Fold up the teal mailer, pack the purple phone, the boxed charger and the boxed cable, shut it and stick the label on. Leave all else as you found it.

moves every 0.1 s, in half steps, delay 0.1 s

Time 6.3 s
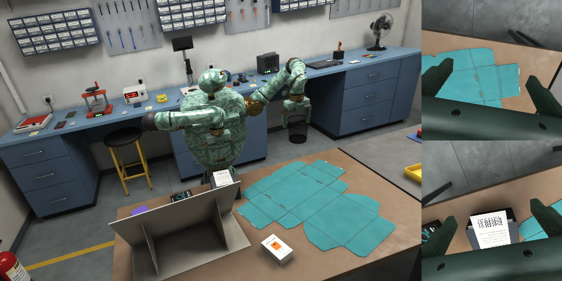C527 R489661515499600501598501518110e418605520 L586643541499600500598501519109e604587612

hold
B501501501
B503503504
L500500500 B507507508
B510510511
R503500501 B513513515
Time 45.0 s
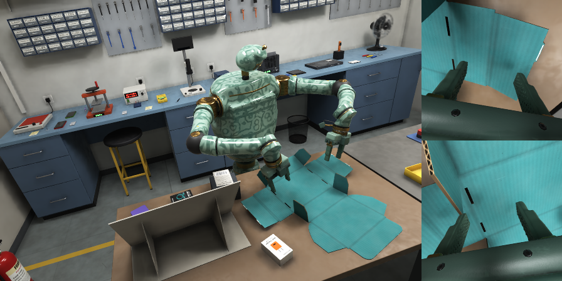C527 R548676469519598510586479546066e469620485 L619675507482598490586521546064e656616580

R466536481487500522500 L535534521513500476500
R486532494493500512460 L512532507507500488460
R496520500496500506460 L502520504504500494460
R498506501499500503474 L501506502501500497474
hold
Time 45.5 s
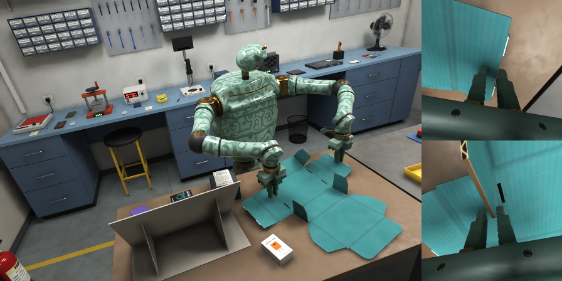C527 R540685464500600500588499547016e471620485 L627683511500600500588500547015e655616578

hold
R501498502
hold
hold
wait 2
R493500495500500500511 L496498500500498500511
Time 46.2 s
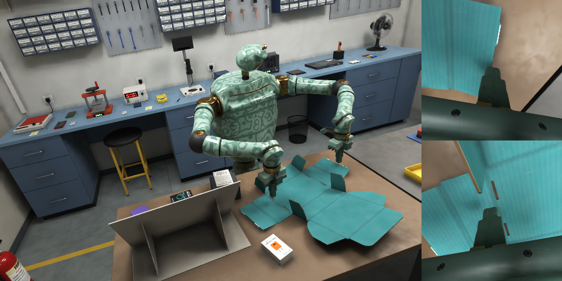C527 R540684465500600500588500547000e471620485 L627683511500600499588500547000e655616578

R484500486500498500538 L490498498500498500537
R473498473499496498500 L485500496498496501500
R465498466501496497527 L479500495498496501527
R463498462501496497500 L478498495499496503500
R462500463500494500528 L479498493499494503526
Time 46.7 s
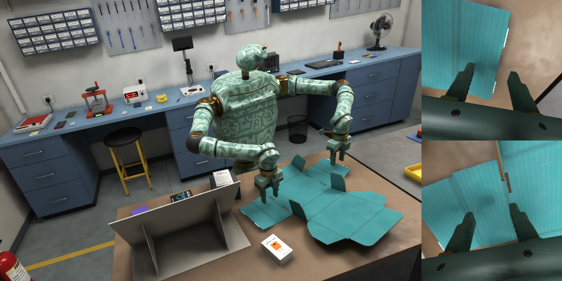C527 R535684459501600501587499549065e468620485 L624683510500600499587501549063e654616577

R462500463500494500500 L479498493
R463500462499496498518 L479500495500496500520
R468504467499496498500 L479504495498494501500
R471510474500496500500 L481506494
R480512483 L487510495
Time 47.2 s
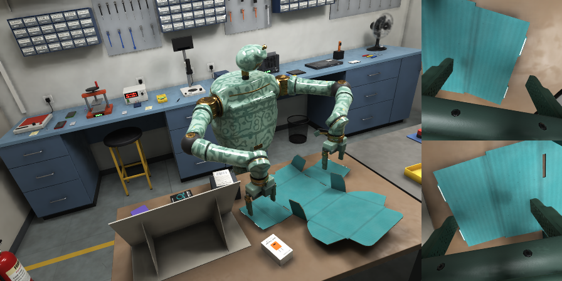C527 R525685449502600501584497554110e463621486 L619684509498600498585502553109e652616574

R489512492500500500500 L492510497
R497508499 L497506499
hold
R501498502
L499500503
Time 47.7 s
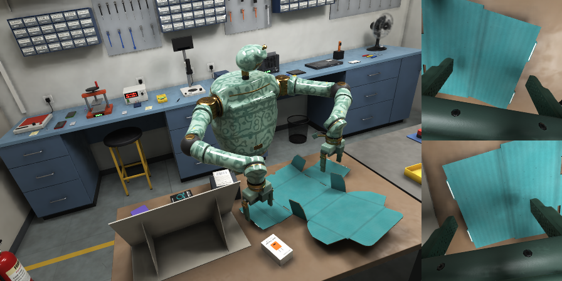C527 R523688447502600502584497554110e462623486 L617686508498600498584503554109e651617572

hold
hold
hold
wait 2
R501512502 L497508499
R502524504 L495518498
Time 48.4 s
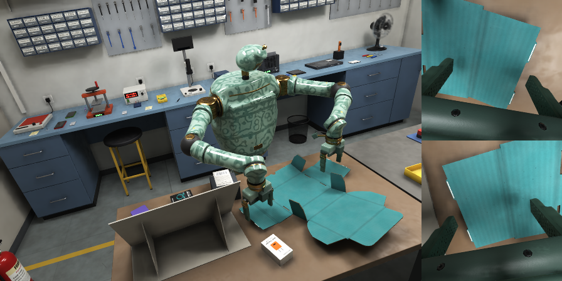C527 R523688447502600501584497554110e462623486 L617686508498600498584503554109e651617572

R504524503 L492520497
R504514504 L492512497
R508506507501500497500 L491504495498500501500
R512500510 L490500494
R511498513 L499498498
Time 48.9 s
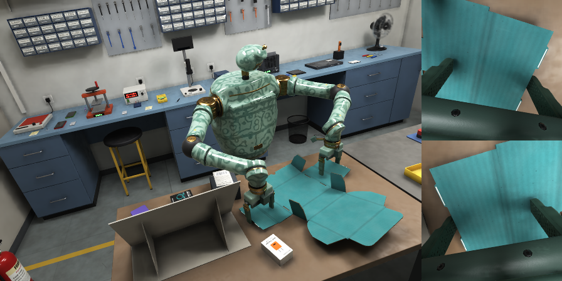C527 R525692448503600502584496554110e463625486 L614689506498600497584503554109e650620570

R512498519500502500500 L511498508501502502500
R520500532500506500500 L523500515501504502500
R528500542500506500500 L534500519500506500500
R530498548502506499500e505492497 L537500522500508500500
R530498548502506499500e507490496 L537500522499508503500
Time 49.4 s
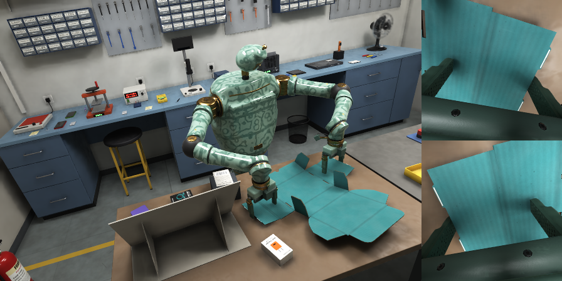C527 R529692455502600501586497551110e464625486 L620689509498600498586503551109e652620574

R530500548501508497500 L538500523499506503500
R530500548501508497500 L536500522500506500500
R525498537 L529498517500506500500
R517498525502502499500 L517498512
R510500515 L507498505
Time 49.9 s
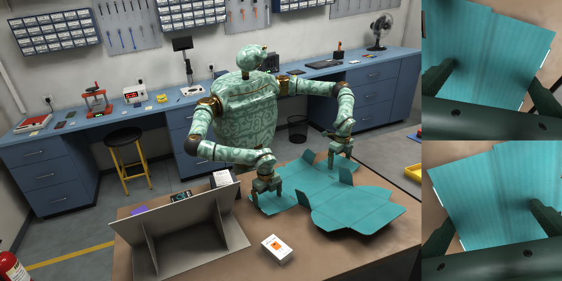C527 R535692465503600501589497546110e465623486 L630689514497600498589503546109e657620582

hold
hold
hold
R504484504 L494492501
R508470507 L491484500499500503500
R511464508501500497500 L487474497
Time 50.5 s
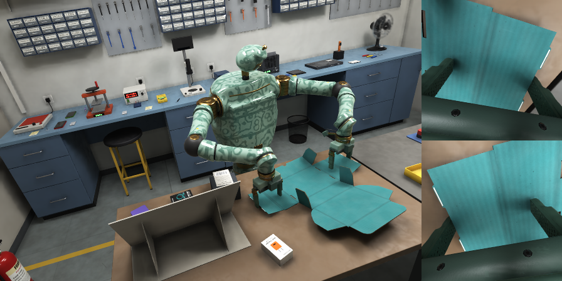C527 R536691466503600501589497546110e466623485 L630689515497600498589503546109e657620583

R513464509 L485468496
R516466510503500496500 L481466494497500504500
R519466511505500493500 L480466492495500507500
R521466512507498488500 L478466491494500514500
R522466513510498479500 L477466489492500520500
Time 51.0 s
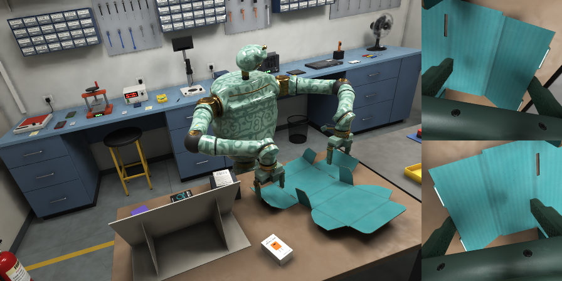C527 R540681469507600504589492545110e467618485 L626680513493600496589508545109e658616583

R525466514512500474500 L473466486487500524500
R526468516515500472500 L471468487485500528500
R528472515515500472500 L473474486485500528500
R528478515514500473500 L473480486486500527500
R530488516510500479500 L468488485490500521500
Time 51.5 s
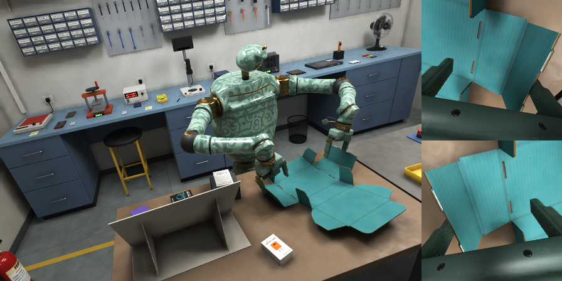C527 R546673472527595514585470543110e462619486 L620673510473595486585530543109e659617587

R533498517506500486490 L465496484492500515490
R534508519505500491500 L465508484
R535520521 L467520483
R537526520 L464526482
R533524517500500500500 L470522484
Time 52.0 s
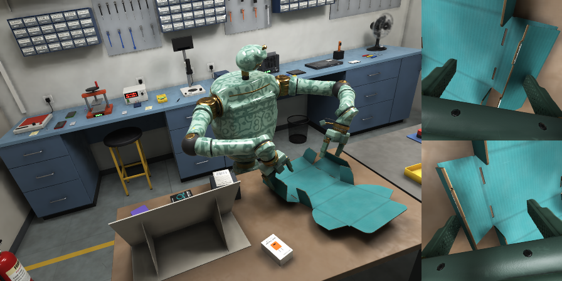C527 R555674476537591519581458541101e466623486 L611674506463591481581542541100e657622583

R504506503496500506500 L498504501504500494500
R469488486492500515485 L531488518509500482485
R442492473485500528500 L555492531514500471500
R429508466480500537480 L567508536518500464480
R431526465481500538500 L569526535520500463500
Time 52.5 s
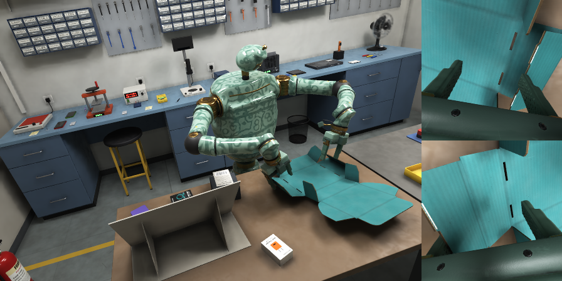C527 R549675474523597511586474544072e467619485 L617674509478597488586525544071e657616582

R442534469484500535490 L560534531517500467491
R464536482487500524500 L537536520511500477500
R488532493494500514460 L515534508506500486460
R496520500497500508460 L504522503504500494460
R500504500498500501474 L500506500501500497474
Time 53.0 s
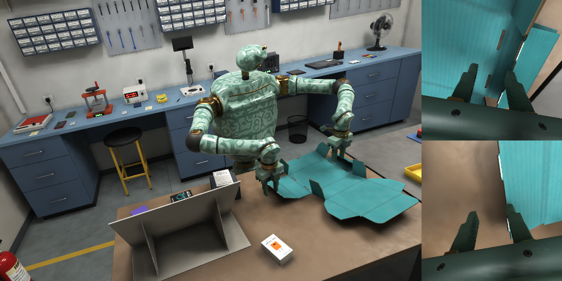C527 R539683468501600501589499546026e469618485 L627682514499600499589501546026e656616580

hold
R498498501500500500500
R498500501 L498500501
hold
hold
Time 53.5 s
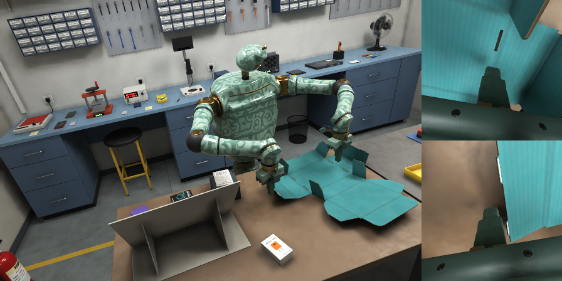C527 R539684468500600500589500546000e469619485 L627684514501600500589500546000e656616580

hold
hold
hold
hold
hold
